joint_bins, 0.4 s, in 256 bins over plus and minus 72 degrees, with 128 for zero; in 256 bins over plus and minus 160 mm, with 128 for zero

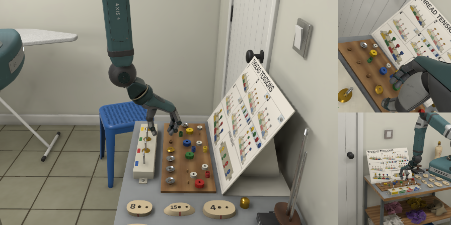R joints 0 57 121 -35 0, 525 12 94, 0 0 -100, 100 0 0, 34, tips 15 22 124, 21 71 125, 4 72 126. Torso joints 819. Camera 329 -836 615, 22 86 -46, 97 -25 0

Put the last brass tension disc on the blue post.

128 138 115 130 128 91 128 128 128 128 128 128 128 128 128 128
